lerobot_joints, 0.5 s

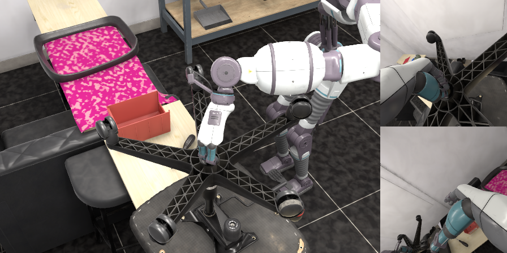R joints 81 62 -21 137 -107 81 -50, 548 -176 731, 40 85 -33, 83 -49 -25, 119, tips 21 -14 152, 30 130 154, 6 130 155. L joints 123 59 -108 86 65 -81 79, 795 517 420, -4 -1 -100, -64 -77 3, 0, tips 22 -51 153, 34 -66 154, 9 -64 154. Torso joints 532. Camera 1181 1247 1388, -28 -64 -72, -90 43 -3
{"right_j1.pos": 81.1, "right_j2.pos": 62.4, "right_j3.pos": -21.0, "right_j4.pos": 136.8, "right_j5.pos": -106.8, "right_j6.pos": 81.4, "right_j7.pos": -50.5, "right_grip.pos": 100, "right_thumb_x.pos": 21.3, "right_thumb_y.pos": -13.6, "right_thumb_z.pos": 151.9, "right_index_x.pos": 29.9, "right_index_y.pos": 129.6, "right_index_z.pos": 153.6, "right_middle_x.pos": 5.8, "right_middle_y.pos": 130.2, "right_middle_z.pos": 154.5, "left_j1.pos": 122.8, "left_j2.pos": 58.9, "left_j3.pos": -108.2, "left_j4.pos": 86.2, "left_j5.pos": 64.6, "left_j6.pos": -81.2, "left_j7.pos": 78.7, "left_grip.pos": 0, "left_thumb_x.pos": 21.5, "left_thumb_y.pos": -51.3, "left_thumb_z.pos": 152.6, "left_index_x.pos": 33.6, "left_index_y.pos": -66.2, "left_index_z.pos": 154.0, "left_middle_x.pos": 9.4, "left_middle_y.pos": -64.0, "left_middle_z.pos": 153.9, "t1.pos": 531.7}

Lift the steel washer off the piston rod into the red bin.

{"right_j1.pos": 81.1, "right_j2.pos": 62.4, "right_j3.pos": -21.0, "right_j4.pos": 136.8, "right_j5.pos": -106.8, "right_j6.pos": 81.4, "right_j7.pos": -50.5, "right_grip.pos": 100, "right_thumb_x.pos": 21.2, "right_thumb_y.pos": -13.5, "right_thumb_z.pos": 151.9, "right_index_x.pos": 30.0, "right_index_y.pos": 129.5, "right_index_z.pos": 153.6, "right_middle_x.pos": 5.7, "right_middle_y.pos": 130.2, "right_middle_z.pos": 154.5, "left_j1.pos": 122.5, "left_j2.pos": 60.5, "left_j3.pos": -107.4, "left_j4.pos": 88.1, "left_j5.pos": 63.3, "left_j6.pos": -79.0, "left_j7.pos": 81.0, "left_grip.pos": 3, "left_thumb_x.pos": 21.5, "left_thumb_y.pos": -46.1, "left_thumb_z.pos": 152.8, "left_index_x.pos": 33.4, "left_index_y.pos": -70.3, "left_index_z.pos": 154.0, "left_middle_x.pos": 9.2, "left_middle_y.pos": -70.2, "left_middle_z.pos": 154.0, "t1.pos": 531.7}
